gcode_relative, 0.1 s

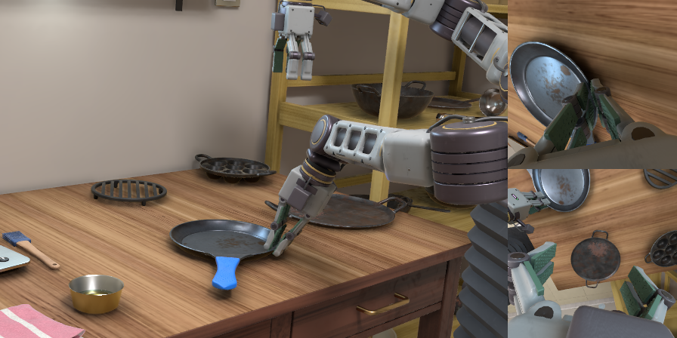R 440 -548 320, 0 0 -100, 0 -100 0, 112. L 500 -311 30, 33 -21 -92, -76 51 -39, 8. Camera 881 1061 499, -22 -95 -23, -97 21 8

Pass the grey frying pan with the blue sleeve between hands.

T2 G91 G1 X-4.9 Y-2.7 Z0.1 A-0.1 B-0.1 C3.4 S0.0
